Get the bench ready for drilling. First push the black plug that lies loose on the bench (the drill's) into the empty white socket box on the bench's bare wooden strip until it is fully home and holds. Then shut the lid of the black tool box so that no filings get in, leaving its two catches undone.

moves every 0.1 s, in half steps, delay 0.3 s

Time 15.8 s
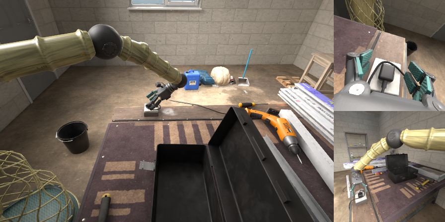C536 R472644466422563496495501600090e443541402

R515448498500502497500
R532422485492508491500
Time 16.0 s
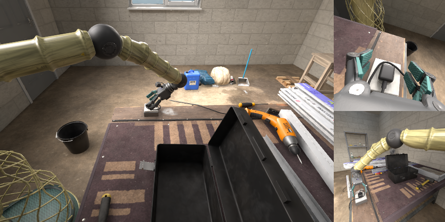C536 R472644466422562496495501600090e443540402

R549406465485514484500e493410478
R563410443481518479500
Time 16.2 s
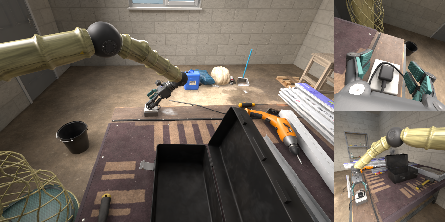C536 R473640466422563496495501600090e443539401

R573424428481520476500
R578436419480522474500
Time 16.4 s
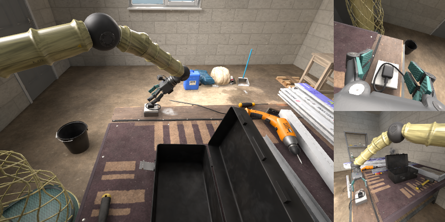C536 R479628462426567497501506600090e443527398

R576440418481522476500
R576440418481522476500e493438465
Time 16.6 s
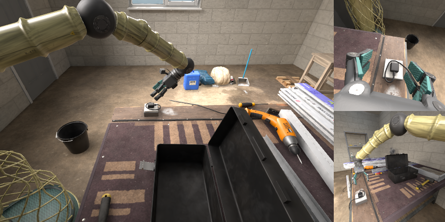C536 R484622457431572497508511599090e442521396

R576438418481524476500e491444471
R575438420484524476500e491448471
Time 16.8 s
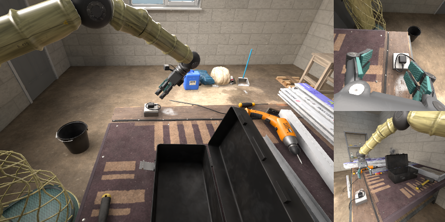C536 R495613446439579498520518596090e442509389

R576438418486524477500
R576438418486524477500
